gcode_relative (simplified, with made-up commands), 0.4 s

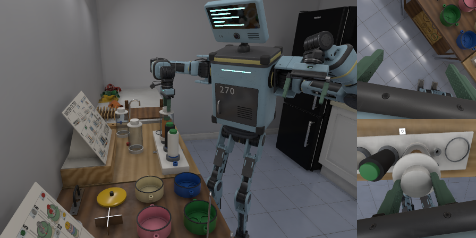R 329 -314 261, 1 0 -100, -50 -87 0, 49. L 395 392 456, 44 -1 -90, 0 -100 1, 110. Base. Camera 1313 535 654, -75 -58 -33, -62 79 1

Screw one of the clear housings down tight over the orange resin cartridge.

T1 G91 G1 X0.6 Y0.0 Z-6.6 A0.0 B0.0 C0.0 S36.5
